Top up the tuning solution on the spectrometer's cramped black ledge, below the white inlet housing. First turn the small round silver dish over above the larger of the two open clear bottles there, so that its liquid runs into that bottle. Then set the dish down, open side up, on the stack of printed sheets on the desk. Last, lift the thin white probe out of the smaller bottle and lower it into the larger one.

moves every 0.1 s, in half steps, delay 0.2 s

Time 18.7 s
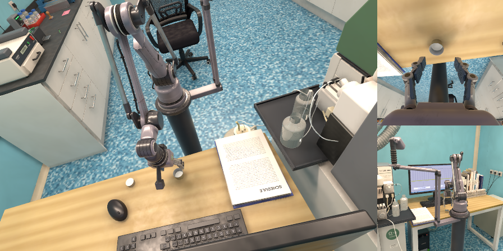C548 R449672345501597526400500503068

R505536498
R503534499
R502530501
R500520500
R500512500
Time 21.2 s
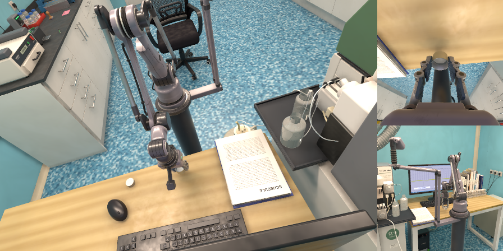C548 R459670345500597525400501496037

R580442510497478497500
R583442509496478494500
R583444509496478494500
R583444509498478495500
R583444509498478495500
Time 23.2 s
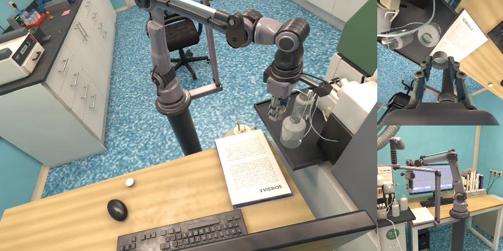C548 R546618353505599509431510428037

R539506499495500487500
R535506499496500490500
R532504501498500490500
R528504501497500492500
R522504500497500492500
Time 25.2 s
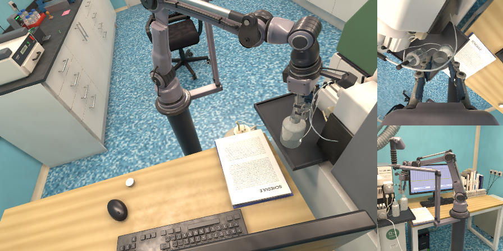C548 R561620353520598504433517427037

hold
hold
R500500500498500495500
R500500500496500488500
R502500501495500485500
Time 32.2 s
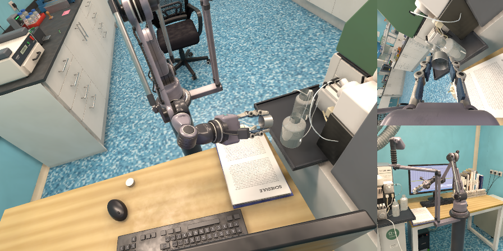C548 R528625348583544534486576437037

R481552499501500548500
R491564501499496549500
R495568502499496549500
R495568502499496549500
R495568502499496549500
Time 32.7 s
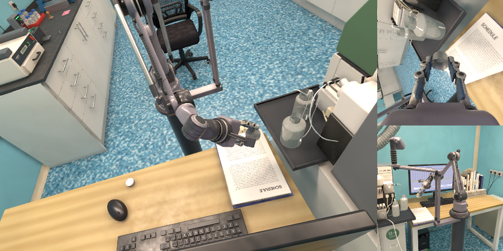C548 R523640348555576535453563438037

R497568503498496551500
R495570502494498550500
R495570502491498548500
R495570502485498546500
R496570500482498542500
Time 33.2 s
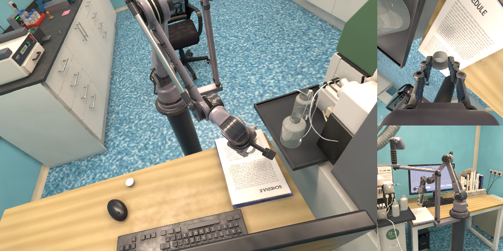C548 R521660348513594533432532435037

R496564500483498536500
R497554501486500529500
R497542501490500518500
R498530499
R500520500499500502500
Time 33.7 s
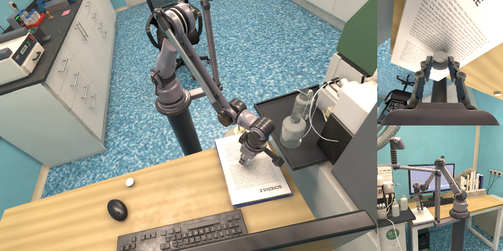C548 R520676348483597520427501432037

R500512500
hold
R500502500500500500524
hold
hold
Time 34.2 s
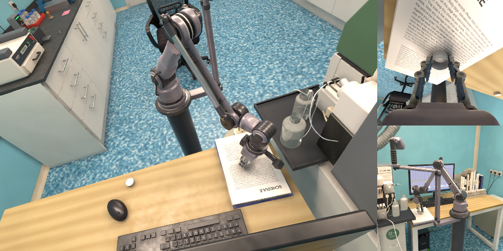C548 R520679348482597519427500432043

hold
hold
hold
R500492500
R502482501
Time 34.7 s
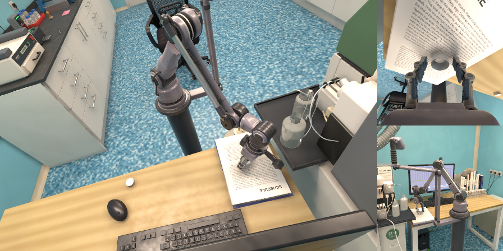C548 R520679348482597519427500432061

R504468502498500499500
R507452505497498497497
R514438514494496493500
R522428524490496492492
R532424533486496488500
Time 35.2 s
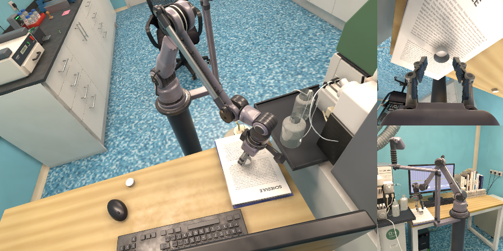C548 R522668350485597517428500431058

R538424538484494482496
R543424542484494482500
R544422545484494480496
R547424548485492479500
R549426549485492479496
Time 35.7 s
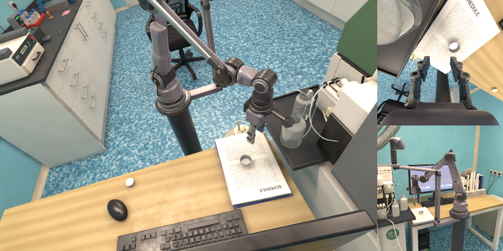C548 R532647360498600502432500427045

R549428549488492478500
R550430551489492476496
R553432550489492476500
R553434548490492476500
R555444538490494476500
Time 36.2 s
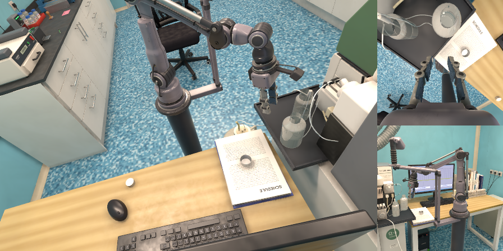C548 R545627374519598490438504422036

R559458529492496477500
R567478517494498478500
R569494505495498481497
R564502497496500483500
R554504496497502486500
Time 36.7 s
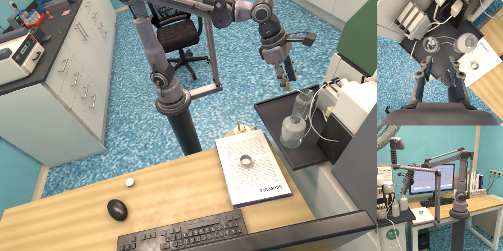C548 R562618380538591484442510419034

R538504497499500491500
R523504497500500494500
hold
R502500501
hold
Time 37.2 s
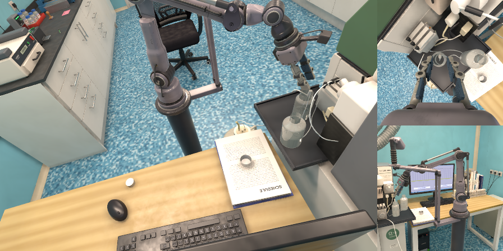C548 R572619379545588483442514419033

hold
R501504498
R503510497
R508518497
R513526495
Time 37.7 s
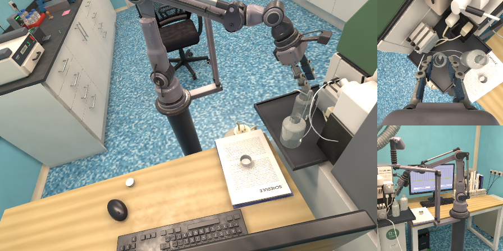C548 R572620379545588483442514419033

R515528495
R513528495
R508522497
R505512498
R503506499
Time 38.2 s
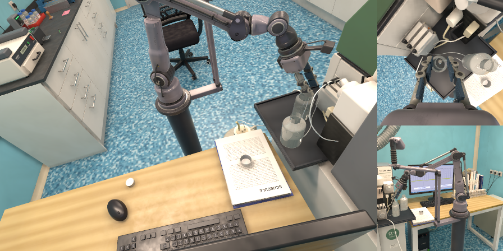C548 R575627378545587483442514419033

hold
hold
R500498500500500500467
hold
R500500500
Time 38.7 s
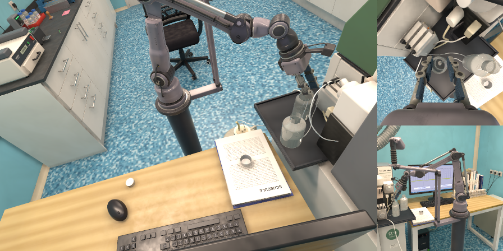C548 R576628378545588483442514419033

hold
hold
hold
hold
hold
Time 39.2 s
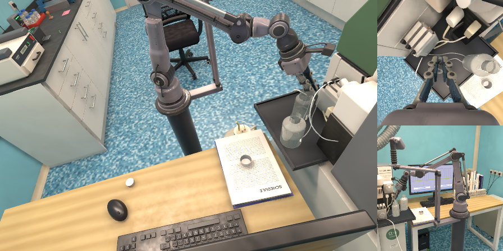C548 R576627378545588483442514419008

R500496500498498499500
R501488503496496498500
R500478506494492498500
R499468508493488497500
R499458508491484496500
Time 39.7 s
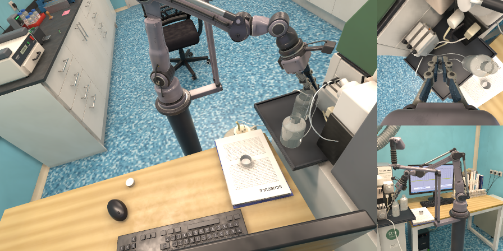C548 R575625378547587482445512417008

R498450510488482497500
R501444509490484498500
R501440507493486497500
R500436506493488497500
R498432504493490497500
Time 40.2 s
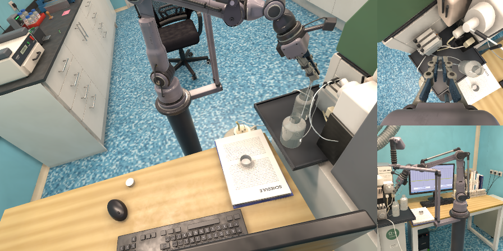C548 R575611381551584482458506409008

R499432502494492498500
R496436498494494498500
R489448491494498498500
R480462481494502498500
R472478469495508496500
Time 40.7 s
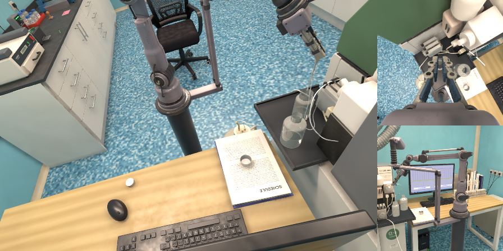C548 R574593381554582481464501407008

R464490457494512493500
R459498453494516493500
R457502452496518494500
R457502454495516496500
R457500454495516496500
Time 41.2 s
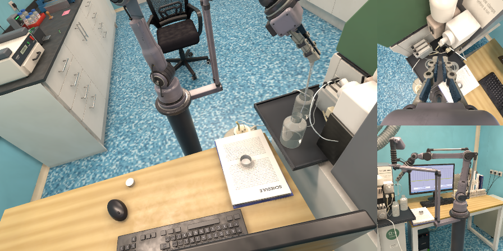C548 R564591370555578471454499411008

R461500458495516496500
R467502465497512497500
R479500474497508497500
R487500484499506497500
R494500493
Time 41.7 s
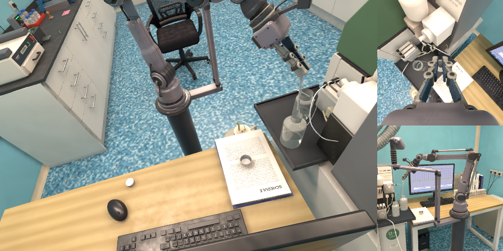C548 R555591359554575462444499417008

hold
R500500500
hold
hold
hold
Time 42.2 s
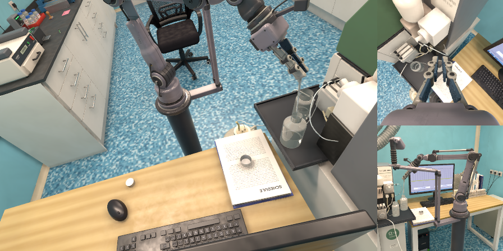C548 R554591358554574461443499418008

R502504501
R504508502
R506516502
R506524502
R504530502
